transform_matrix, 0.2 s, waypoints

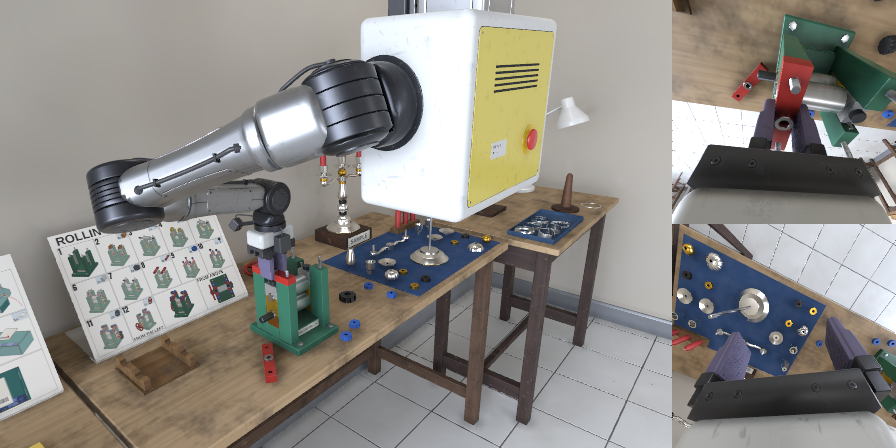R 327 -422 320, -31 -21 -93, -57 82 0, 94. L 390 88 182, 0 0 -100, 1 -100 0, 24. Base. Camera -376 710 625, 64 -70 -32, -74 -67 -2
right matrix: -0.759 -0.573 -0.308 0.327 -0.532 0.819 -0.214 -0.422 0.375 0.001 -0.927 0.320; gripper: 0.094
left matrix: 1.000 0.005 0.003 0.390 0.005 -1.000 -0.002 0.088 0.003 0.002 -1.000 0.182; gripper: 0.024
base: 0.000 0.000 0.000

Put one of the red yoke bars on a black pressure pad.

left matrix: 1.000 0.006 0.004 0.390 0.006 -1.000 -0.003 0.088 0.004 0.003 -1.000 0.181; gripper: 0.034
